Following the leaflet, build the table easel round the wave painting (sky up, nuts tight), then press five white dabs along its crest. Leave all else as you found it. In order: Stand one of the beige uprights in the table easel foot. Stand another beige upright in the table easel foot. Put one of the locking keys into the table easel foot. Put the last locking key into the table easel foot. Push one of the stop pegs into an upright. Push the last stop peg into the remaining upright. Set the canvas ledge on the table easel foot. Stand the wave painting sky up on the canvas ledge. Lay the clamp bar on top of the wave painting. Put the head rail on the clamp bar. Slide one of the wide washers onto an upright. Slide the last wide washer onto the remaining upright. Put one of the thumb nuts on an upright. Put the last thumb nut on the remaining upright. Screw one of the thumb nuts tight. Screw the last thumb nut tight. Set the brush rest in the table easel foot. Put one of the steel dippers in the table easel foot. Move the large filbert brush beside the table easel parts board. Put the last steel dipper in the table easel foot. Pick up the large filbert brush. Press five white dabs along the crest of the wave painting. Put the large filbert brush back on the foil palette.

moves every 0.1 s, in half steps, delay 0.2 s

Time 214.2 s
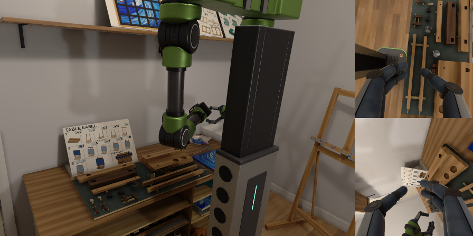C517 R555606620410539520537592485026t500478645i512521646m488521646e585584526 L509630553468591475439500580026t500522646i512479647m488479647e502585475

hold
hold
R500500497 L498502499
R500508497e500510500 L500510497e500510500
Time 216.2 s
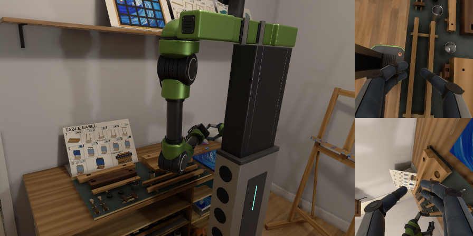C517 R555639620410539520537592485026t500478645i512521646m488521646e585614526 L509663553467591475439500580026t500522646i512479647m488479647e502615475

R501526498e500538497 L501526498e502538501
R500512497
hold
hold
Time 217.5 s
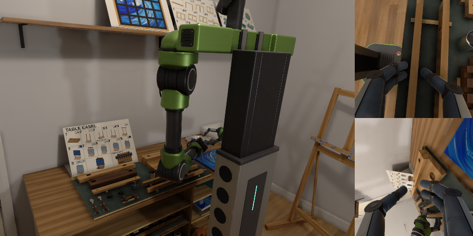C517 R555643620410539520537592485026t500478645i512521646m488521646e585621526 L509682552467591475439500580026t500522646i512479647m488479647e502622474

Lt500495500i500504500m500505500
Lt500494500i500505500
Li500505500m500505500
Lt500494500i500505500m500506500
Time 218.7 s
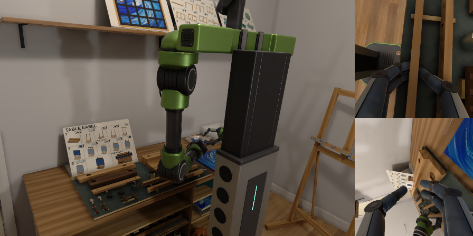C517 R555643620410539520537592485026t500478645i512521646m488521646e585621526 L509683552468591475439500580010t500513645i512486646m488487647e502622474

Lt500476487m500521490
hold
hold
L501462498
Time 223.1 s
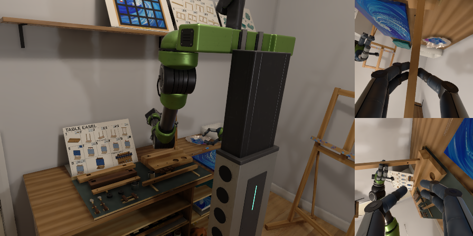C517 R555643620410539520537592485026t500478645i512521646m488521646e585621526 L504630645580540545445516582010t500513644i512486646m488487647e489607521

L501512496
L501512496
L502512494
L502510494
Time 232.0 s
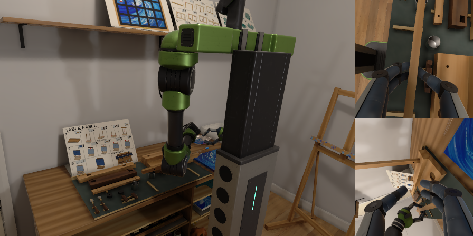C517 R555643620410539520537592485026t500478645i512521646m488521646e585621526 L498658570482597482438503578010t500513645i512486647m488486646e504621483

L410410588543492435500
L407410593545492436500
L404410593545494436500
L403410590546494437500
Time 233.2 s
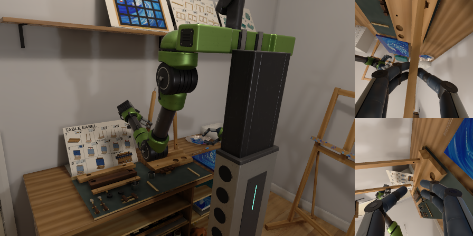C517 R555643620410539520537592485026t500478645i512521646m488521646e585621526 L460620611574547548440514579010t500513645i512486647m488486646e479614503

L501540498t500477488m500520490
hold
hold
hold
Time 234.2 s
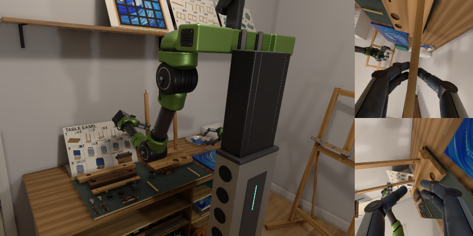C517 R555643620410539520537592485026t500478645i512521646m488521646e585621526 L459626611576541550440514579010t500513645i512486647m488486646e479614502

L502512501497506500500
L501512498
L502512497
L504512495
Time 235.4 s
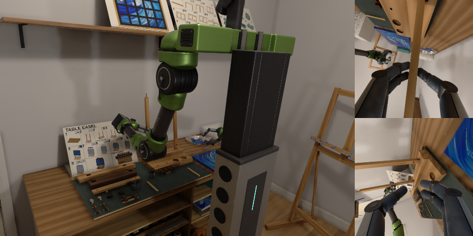C517 R555643620410539520537592485026t500478645i512521646m488521646e585621526 L460633611578541547443516581010t500513645i512486647m488486646e479614502

L502512497
L502512497
L502512497
L502512497t500477489i500524489
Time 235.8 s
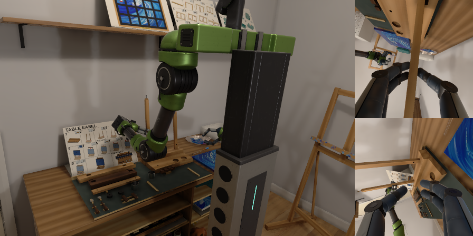C517 R555643620410539520537592485026t500478645i512521646m488521646e585621526 L460635611578541547443516581010t500513645i512486647m488486646e479614502

L502512497
L502512497
L501510496
hold
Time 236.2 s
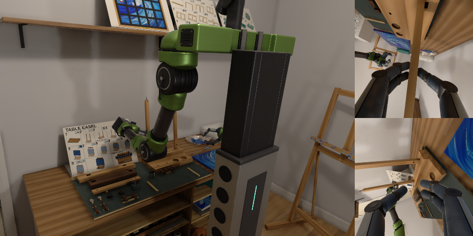C517 R555643620410539520537592485026t500478645i512521646m488521646e585621526 L460638611578541547443516581010t500513645i512486647m488486646e479614502

hold
hold
L501498498500500500500
hold
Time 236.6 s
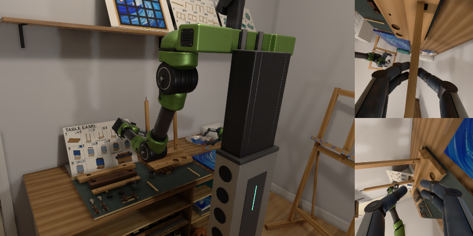C517 R555643620410539520537592485026t500478645i512521646m488521646e585620526 L460638611578541547443516581010t500513645i512486647m488486646e479614502

hold
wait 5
R495500494501498498500 Lt500478490i500523489
R461508476501484488500 Lt500489496i500511496m500509497
R420518453504468478500 Lt500501500i500500501m500500501
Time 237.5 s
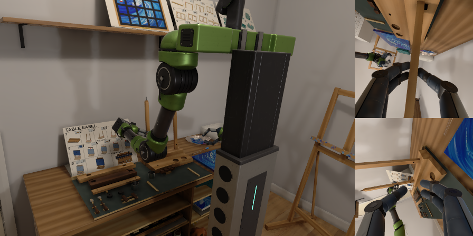C517 R555643620410540519537592485026t500478645i512521646m488521646e585621526 L460638611578541547443516581010t500513645i512486647m488486646e479614502

R392524435505454469500 Lt500501500i500498500m500498500
R382528425508450466500 Lt500500499i500500499m500500499
R382528417508452466500 Lt500500499i500499499m500499499
R384528414508454466500 L498498496t500502500i500497500m500497500
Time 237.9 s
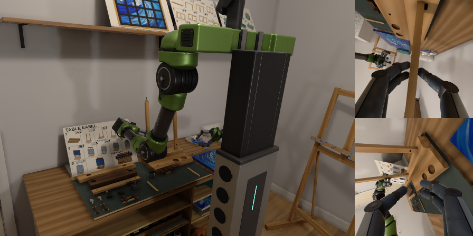C517 R540647611415552502552585497026t500478645i512521646m488521646e588620524 L460638611578541547443516581014t500515645i512484647m488484646e479614502

R386526408509456467500 L481490486t500510500i500490499m500490500
R390524403512458467500 L460482470498500499500t500512500
R393526399514460468500 L442474457496496499500t500508500i500494499m500495500
R396526395514462468500 L430470443490488500500t500502500i500499500
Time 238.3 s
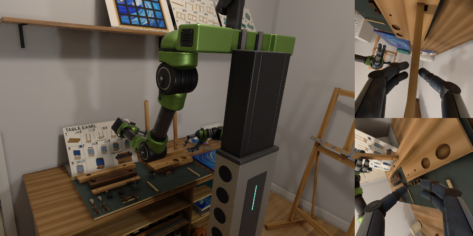C517 R521652596429568485566573516026t500478645i512521646m488521646e593620524 L458637609578541547443516581028t500523645i512478646m488477646e478614501

R397526394514462471500 L422478420478474499500m500501500
R399524391516464472500 L420488393467460498500t500501500i500499500m500499500
R402524390516466475500 L424506371458452496500t500496499i500503499m500503499
R405524387516466475500 L430516359457448498500t500498500i500501500m500501500
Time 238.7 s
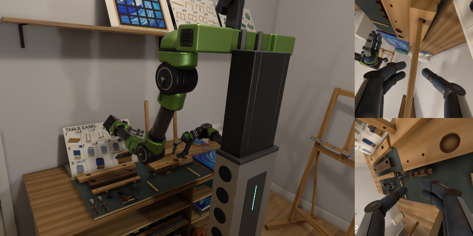C517 R504658579447582477573558537026t500478645i512521646m488521646e598621528 L445633597573545551434524571032t500525645i512476646m488476646e477616496

R405526387516468475500 L437524354456448499500t500495499i500504500m500504500
R404526384517468473500 L441526352456448499500t500500501i500501501m500501501
R404524384519470474500 L444528351456448499500t500496500i500503500m500503500
R405524383519470477500 L446528351457446498500t500502501i500499500m500499500
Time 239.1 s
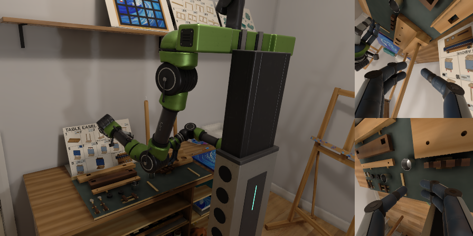C517 R488662560465591477572542556026t500478645i512521646m488521646e594621537 L433637574556559558417539541027t500522645i512479646m488479646e484619485

R409522381519472477500 L449528350457446498500t500501500
R411522379521474478500 L452528350456446499500i500499500m500499500
R412520377522474477500 L452528350456446499500
R413520376522476477500 L453528348456446499500
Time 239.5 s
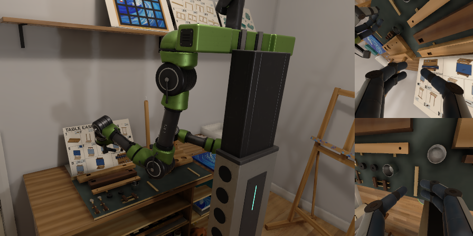C517 R473667541482597484566524571026t500478645i512521646m488521646e579621542 L423642549539572557411545503028t500523645i512478646m488478646e490621479

R417518374524476478500 L455526349456444499500t500496499i500502499m500502499
R423516378523478479500 L455526349454444501500t500501500i500499500m500499500
R447510414518484486500 L458524349454444501500t500496499i500503499m500503499
R473502453 L458522349454444501500t500492498i500506499m500506499
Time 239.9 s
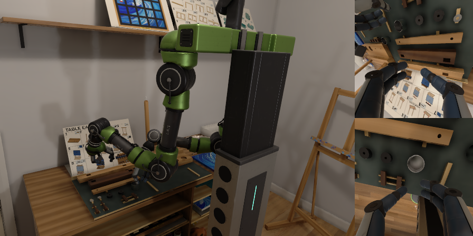C517 R457671518498600498556503583026t500478645i512521646m488521646e557616539 L414648521520587546418541459026t500522645i512479646m488479646e494621476

L460522349456444502500t500488496i500509498m500509498
L462520350456442502500t500503501i500498501m500499501
L463520348456442502500
L462520347453442503500
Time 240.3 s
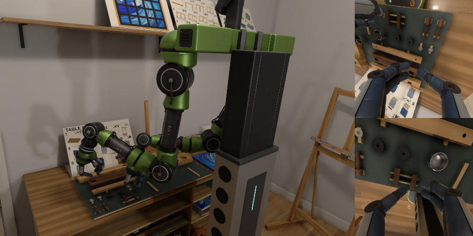C517 R455671515500600500554500584026t500478645i512521646m488521646e551613536 L406651495507596528437526427016t500516643i512483645m488483645e494621475

L462520347453442503500m500497501
L466518355456446502500
L477512396469462502500
L489506444482480501500
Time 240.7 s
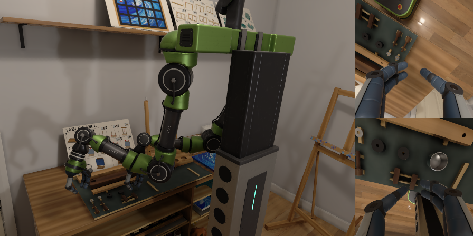C517 R455671515500600500554500584026t500478645i512521646m488521646e551613536 L400655470501600505464505407026t500522645i512479646m488479647e489621474

hold
hold
hold
hold
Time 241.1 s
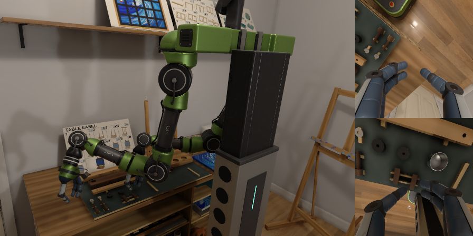C517 R455671515500600500554500584026t500478645i512521646m488521646e551614536 L399656466500600500469500405026t500522645i512479646m488479647e488621474

hold
hold
R503500502 L504496501
hold
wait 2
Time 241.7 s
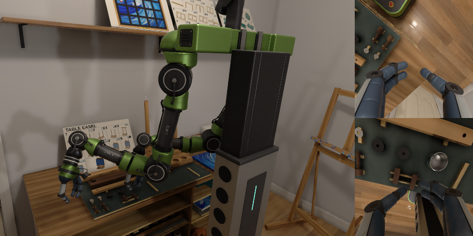C517 R455671515500600500554500584026t500478645i512521646m488521646e551614536 L399656466500600500469500405026t500522645i512479646m488479647e488621474

hold
R503532500
R503562500
R504574501
R503560500
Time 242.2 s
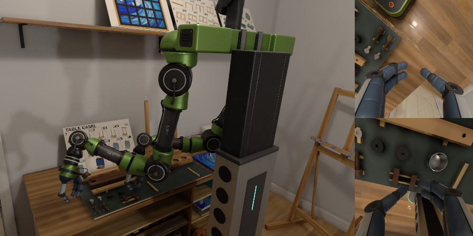C517 R455674515500600500554500584026t500478645i512521646m488521646e551613536 L399655466500600500469500405026t500522645i512479646m488479647e488621474

R503534500499500502500
hold
hold
Rt500504500i500497500m500497500
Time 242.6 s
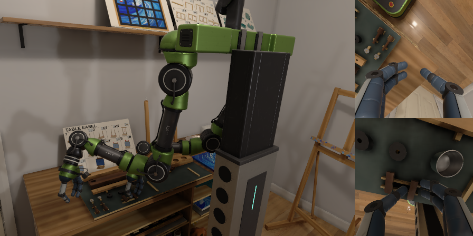C517 R455683515500600500554500584026t500478645i512521646m488521646e550613536 L399655466500600500469500405026t500522645i512479646m488479647e488621474

Ri500496500m500496500
Rt500504500
Rt500504500i500496500m500496500
Rt500504500i500496500m500496500
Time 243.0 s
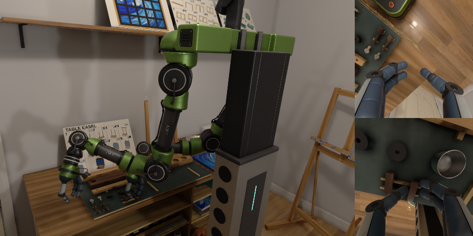C517 R456684515500600500555500584020t500481645i512518646m488518646e550613536 L399655466500600500469500405026t500522645i512479646m488479647e488621474

Rt500504500i500496500m500496500
Rt500504500i500496500m500496500
Rt500499500i500496500m500496500
Rt500502499i500498499m500499499
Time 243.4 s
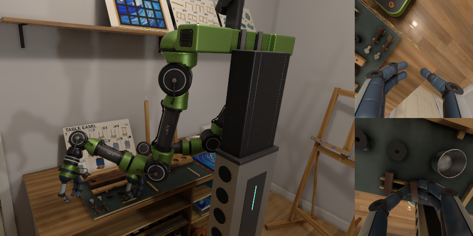C517 R456684515500600500554500584012t500486646i512514647m488514647e550613536 L399655466500600500469500405026t500522645i512479646m488479647e488621474

Rt500508497i500495498m500495498
Rt500513495i500493497m500493497
Rt500513495i500492497m500492497
Ri500491497m500491497
hold
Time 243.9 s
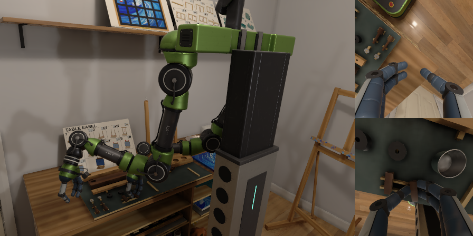C517 R456684515500600500554500584009t500487645i512513646m488514646e550613536 L399655466500600500469500405026t500522645i512479646m488479647e488621474

hold
R502460501
R502422504502500501500
R506384519506500509500
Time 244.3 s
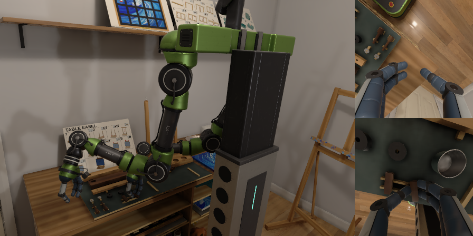C517 R456683515500600500554500584009t500487645i512513646m488514646e551613537 L399655466500600500469500405026t500522645i512479646m488479647e488621474

R511374538511500518500
R517376568517502525500 L503498500
R523382594520504527500
R525392613521504528500
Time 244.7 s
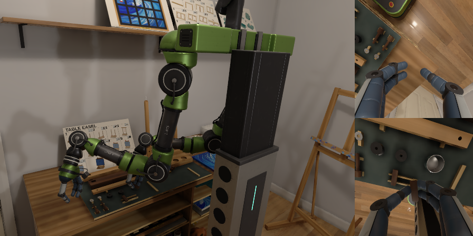C517 R456666519493600503554501584009t500487645i512513646m488514646e557616538 L399656466500600500469500405026t500522645i512479646m488479647e488621474

R527398622521504528500
R529402626521506525500
R529404626521506525500
R530404627522508524500
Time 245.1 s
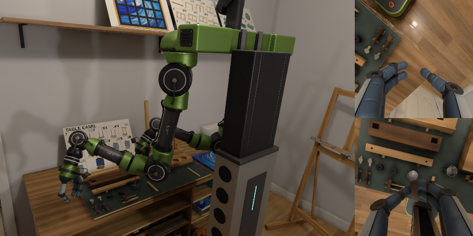C517 R459648537477596515556501583009t500487645i512513646m488514646e566619541 L399655466500600500469500405026t500522645i512479646m488479647e488621474

R532406625524508525500
R533406627524508525500
R533406627524508525500
R533404627522508524500
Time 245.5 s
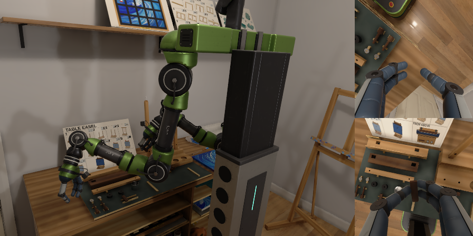C517 R464632558465590527560499580009t500487645i512513646m488514646e571620543 L399656466500600500469500405026t500522645i512479646m488479647e488621474

R534406625522508524500
R536406623523510522500
R537406622525510523500
R537406622525510523500
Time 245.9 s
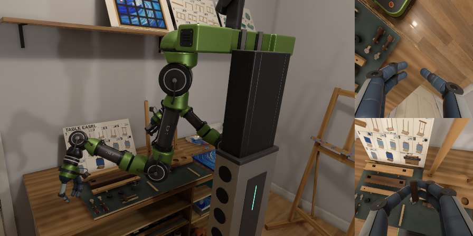C517 R469614583453578541564498577009t500487645i512513646m488514646e572620547 L399656466500600500469500405026t500522645i512479646m488479647e487621474

R538406623525510523500
R538404623524510525500
R540404621525510523500
R540404621527510525500i500490496m500490496
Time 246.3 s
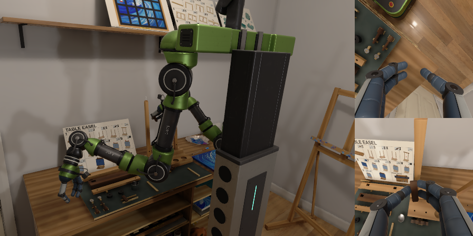C517 R474600601447567552567497574009t500487645i512513646m488514646e571619552 L399656466500600500469500405026t500522645i512479646m488479647e487621474

R541404620527510525500
R544408622527510525500
R547412625527510525500
R549420629525512526500
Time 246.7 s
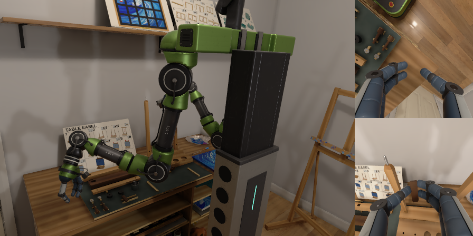C517 R480584621441551563572496570009t500487645i512513646m488513646e569617559 L399656466500600500469500405026t500522645i512479646m488479647e487621474

R552428631527512527500
R554444629531512533500
R553464624532512534500
R537514595524510528500
